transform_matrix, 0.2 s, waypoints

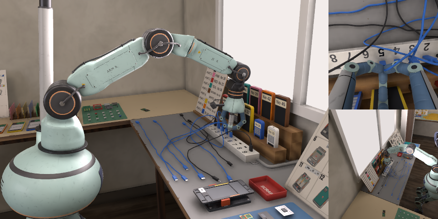R 615 -51 59, -6 9 -99, 66 75 3, 0, tips 0 -7 132, 6 6 133, -7 4 130. Base. Camera -63 -1049 515, 34 89 -29, 93 -37 -4
matrix: -0.753 0.656 -0.057 0.615 0.650 0.755 0.089 -0.051 0.101 0.030 -0.994 0.059; gripper: 0.000; thumb: 0.000 -0.007 0.132; index: 0.006 0.006 0.133; middle: -0.007 0.004 0.130
base: 0.000 0.000 0.000

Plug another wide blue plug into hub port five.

matrix: -0.752 0.656 -0.060 0.615 0.651 0.754 0.088 -0.050 0.103 0.027 -0.994 0.060; thumb: 0.000 -0.005 0.130; index: 0.002 0.001 0.129; middle: -0.005 0.003 0.129
